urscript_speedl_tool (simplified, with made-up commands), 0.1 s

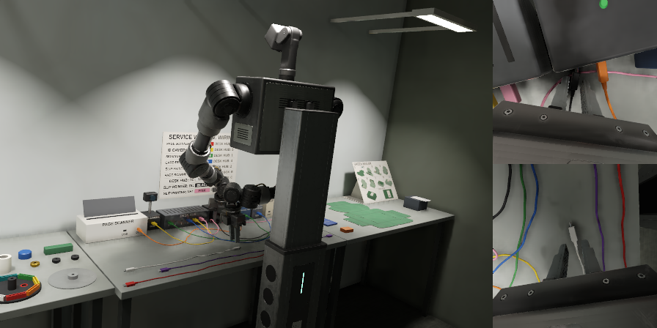R 12 621 1677, 14 98 11, 61 0 -79, 24. L -81 653 1996, -6 95 30, 98 0 21, 21. Base. Camera 1436, 2 17 98, 99 -10 0

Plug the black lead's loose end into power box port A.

right: speedl(in_tool([0.000, 0.000, 0.000, 0.00, 0.00, 0.00]), a=5)
right: rq_move(200)
left: speedl(in_tool([0.006, -0.001, 0.001, 0.00, 0.00, 0.00]), a=5)
left: rq_move(207)
set_base([0.000, 0.000, 0.00])
